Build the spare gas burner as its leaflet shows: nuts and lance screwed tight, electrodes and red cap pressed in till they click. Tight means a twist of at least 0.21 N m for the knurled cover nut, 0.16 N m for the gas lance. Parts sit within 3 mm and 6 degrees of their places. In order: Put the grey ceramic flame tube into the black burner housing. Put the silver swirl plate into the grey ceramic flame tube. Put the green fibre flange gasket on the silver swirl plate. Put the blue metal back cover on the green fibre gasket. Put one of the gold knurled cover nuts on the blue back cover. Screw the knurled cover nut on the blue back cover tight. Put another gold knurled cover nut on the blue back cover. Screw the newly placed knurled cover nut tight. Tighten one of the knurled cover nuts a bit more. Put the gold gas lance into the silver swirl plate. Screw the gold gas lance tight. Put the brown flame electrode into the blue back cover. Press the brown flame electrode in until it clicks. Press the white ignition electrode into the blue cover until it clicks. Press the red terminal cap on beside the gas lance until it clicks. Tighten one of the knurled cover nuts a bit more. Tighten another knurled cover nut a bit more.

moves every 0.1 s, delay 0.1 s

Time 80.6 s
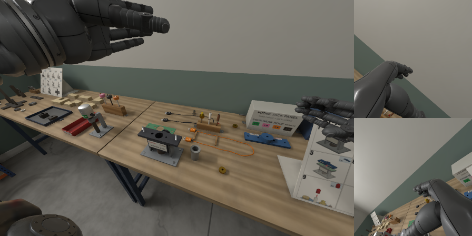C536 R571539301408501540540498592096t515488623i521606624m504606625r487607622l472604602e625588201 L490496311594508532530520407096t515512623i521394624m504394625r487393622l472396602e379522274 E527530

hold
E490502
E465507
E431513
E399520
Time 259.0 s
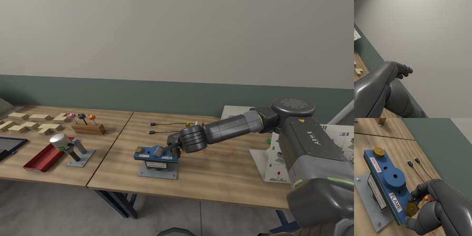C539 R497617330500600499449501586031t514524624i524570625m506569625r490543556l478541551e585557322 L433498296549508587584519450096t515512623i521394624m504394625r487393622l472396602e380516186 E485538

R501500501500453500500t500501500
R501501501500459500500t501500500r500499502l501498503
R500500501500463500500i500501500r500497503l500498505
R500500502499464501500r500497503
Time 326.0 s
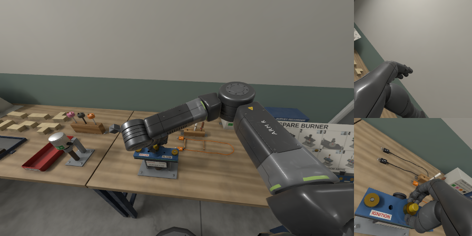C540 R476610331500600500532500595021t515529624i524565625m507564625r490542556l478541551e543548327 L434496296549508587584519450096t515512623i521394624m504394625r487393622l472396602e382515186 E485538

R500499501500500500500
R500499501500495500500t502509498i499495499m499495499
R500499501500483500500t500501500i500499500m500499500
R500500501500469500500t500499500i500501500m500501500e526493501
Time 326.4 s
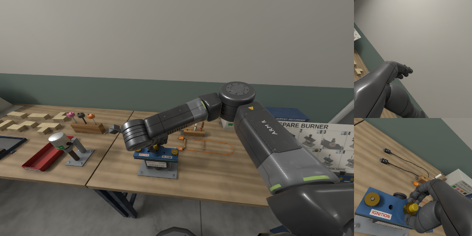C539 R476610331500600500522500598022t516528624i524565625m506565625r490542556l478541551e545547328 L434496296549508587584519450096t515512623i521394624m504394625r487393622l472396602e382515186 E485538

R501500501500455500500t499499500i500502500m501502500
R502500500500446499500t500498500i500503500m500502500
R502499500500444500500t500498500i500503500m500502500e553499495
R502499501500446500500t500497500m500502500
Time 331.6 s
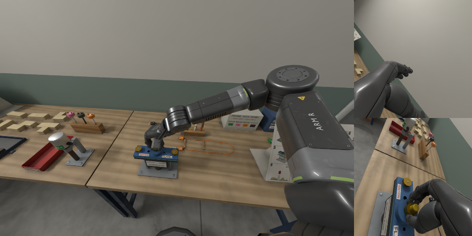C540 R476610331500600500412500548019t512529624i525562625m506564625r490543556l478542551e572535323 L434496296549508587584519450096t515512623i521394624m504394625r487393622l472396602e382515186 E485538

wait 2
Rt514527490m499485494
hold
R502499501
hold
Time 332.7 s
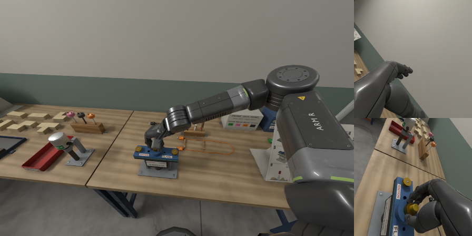C540 R476610331500600500412500547022t515527624i525563625m506564625r490543556l478542551e572535323 L434496296549508587584519450096t515512623i521394624m504394625r487393622l472396602e382515186 E485538

Rt500499500i500502500m500502500
Rt500498500i500502500m500502500
Rt500495500i500506500m500505500r500499502l500499501
Ri499506500l501498503
Rt500498500i499504500r500498506l501498506
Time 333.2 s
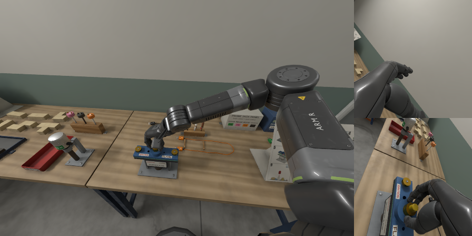C540 R476609332500600500412500547030t514524624i525568626m506569626r490542557l478541552e572535323 L434496296549508587584519450096t515512623i521394624m504394625r487393622l472396602e382515185 E485538

Rr500499504l500499504
Rm501501500
R500500499r500500502l500500502
hold
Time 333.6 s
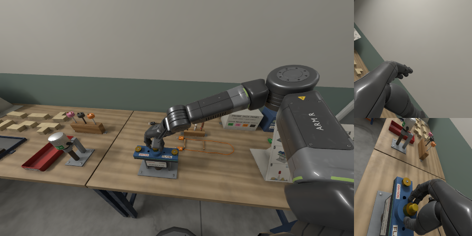C540 R476609331500600500412500547033t514523624i524571626m506571626r490541562l478540556e572535323 L434496296549508587584519450096t515512623i521394624m504394625r487393622l472396602e382515186 E485538

Rr500500502
Rr500500502l500500502
Rr500500502
R501496500r500500502l501500501
R501488500e500490497
R502479501501500500500e503485495
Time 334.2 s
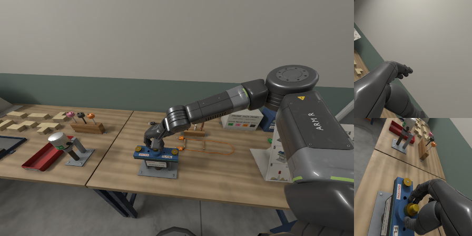C540 R476609331500600500412500547033t514523624i524571626m507571626r490541565l478540559e572534323 L434496296549508587584519450096t515512623i521394624m504394625r487393622l472396602e382515185 E485538

R503470503l500499500e507483493
R508470507505501502500t501501500i500499500m500499500e513486491
R515475514510502505500t501509498i499495499m500495498r500500499e522491489
R521484519514503507500t500502500i500497500m500497500r500500501e530502490
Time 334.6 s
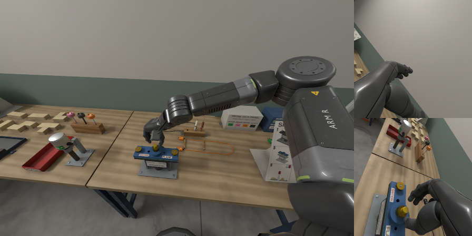C540 R478598333498600506412496548032t515523624i524570626m507571626r490541566l478539559e578528319 L433496296549508587584519450096t515512623i521394624m504394625r487393622l472396602e382516186 E485538

R524492522515503508500t500506499i499497499m500497499r500499500
R525498523516504508500t501513497i499493498m499494498r500500498l501501498
R524501523516504508500t500501500i500499500m500499500r500499500l501500500
R526502525516504508500t501505499i500497500m500496500r500500499l500500499
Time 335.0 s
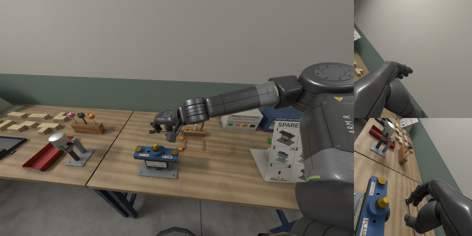C539 R487595343488595528416475549015t516534622i523564624m506565624r490540565l479539558e592536316 L434496296549508587584519450096t515512623i521394624m504394625r487393622l472396602e381516186 E485538

R529504529516504508500t499491502i501504501m500503501r500500502l500500502
R532505534513504508500m500502501l500500501
R534504537508504506500m500503501e527519482
R536504540501505503500e520505484
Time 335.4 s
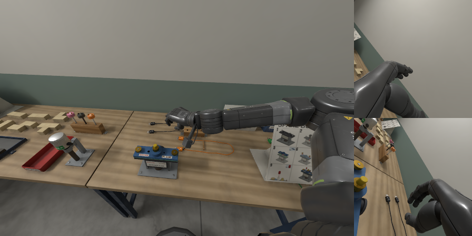C539 R499596357479586547423456547024t515528624i524567625m506567625r490540566l479539560e605548309 L433496296549508587584519450096t515512623i521394624m504394625r487393622l472396602e381516186 E485538

R536504542495505500500e511492489
R532503539489505498500e501478495
R526502533486504496500e489464501
R521502527485503495500e481459504
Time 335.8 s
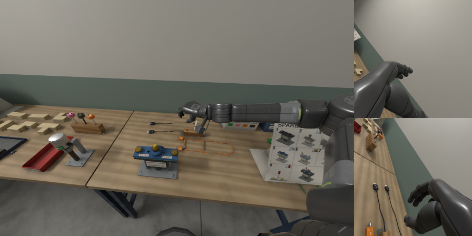C539 R513598373483590539427462556026t515526624i524567625m506567625r490540566l479539560e605540307 L434496296549508587584519450096t515512623i521394624m504394625r487393622l472396602e381516186 E485538

R518500523487503495500
R516501521489504496500e481474505
R515503520489504496500e487495508
R517509523486503494500e493517512
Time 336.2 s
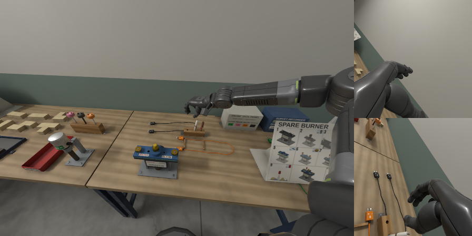C540 R520599381490596525427475564026t515526624i524567625m506567625r490540566l479539560e599529308 L434496296549508587584519450096t515512623i521394624m504394625r487393622l472396602e381515185 E485538

R518517524484502494500e492529516
R517527521486502495500e489530517
R513532516489502496500
R507527509
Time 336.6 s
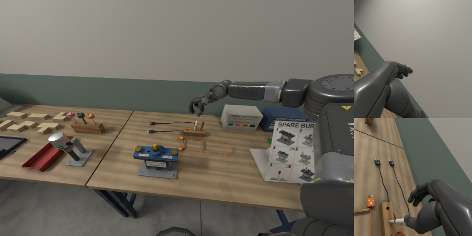C540 R529608390499600503429497570026t515526624i524567625m506567625r490540566l479539560e594541315 L434496296549508587584519450096t515512623i521394624m504394625r487393622l472396602e381515185 E485538

R502518503499501499500
R500508500
hold
hold
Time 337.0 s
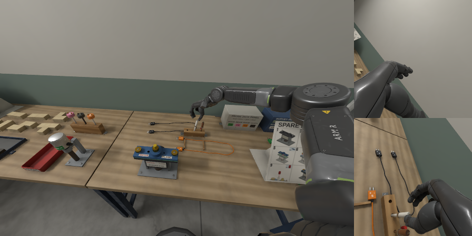C540 R530615392500600500430500571026t515526624i524567625m506567625r490540566l479539560e593544317 L434496296549508587584519450096t515512623i521394624m504394625r487393622l472396602e381515185 E485538

hold
R506495499500502500500
R513491498500506500500
R524490497500510500500e517497489
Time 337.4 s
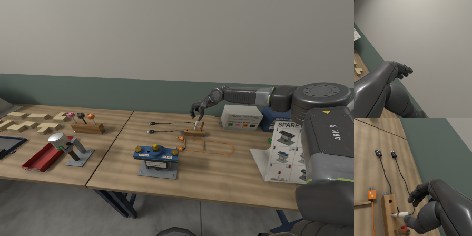C540 R531614391500600500431500573026t515526624i524567625m506567625r490540566l479539560e595542315 L434496296549508587584519450096t515512623i521394624m504394625r487393622l472396602e381515185 E485538

R529493496500513500500e522501485
R523502497500510500500e517509490
R510510499e507510497
R502510500500501500500
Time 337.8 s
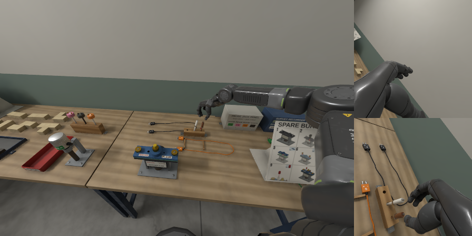C539 R541613390500600500442500582026t515526624i524567625m506567625r490540566l479539560e601545312 L434496296549508587584520450096t515512623i521394624m504394625r487393622l472396602e381515186 E485538

hold
R499500500
hold
hold
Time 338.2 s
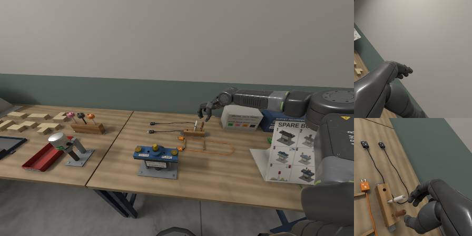C540 R541615390500600500443500582026t515526624i524567625m506567625r490540566l479539560e601545311 L434496296549508587584519450096t515512623i521394624m504394625r487393622l472396602e381515185 E485538

hold
R500505500
R499511500
R499515500
R500516500
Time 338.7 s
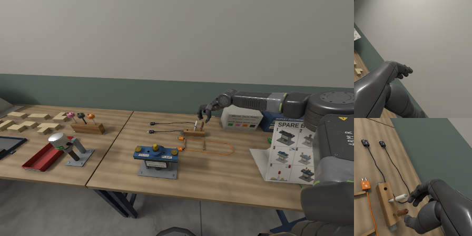C540 R541618390500600500443500582026t515526624i524567625m506567625r490540566l479539560e601546312 L434496296549508587584519450096t515512623i521394624m504394625r487393622l472396602e381515185 E485538

R500515500
R500513500
R499506500
hold
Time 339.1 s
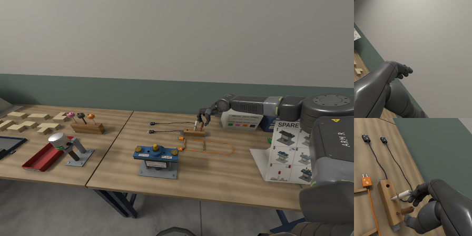C540 R541624390500600500443500582026t515526624i524567625m506567625r490540566l479539560e600549313 L434496296549508587584519450096t515512623i521394624m504394625r487393622l472396602e381515185 E485538

hold
Rt500503500i500499500m500497500
Rt500505500i500497500m500495500
R500500500m500495500
Rt500504500i500497500m500495500
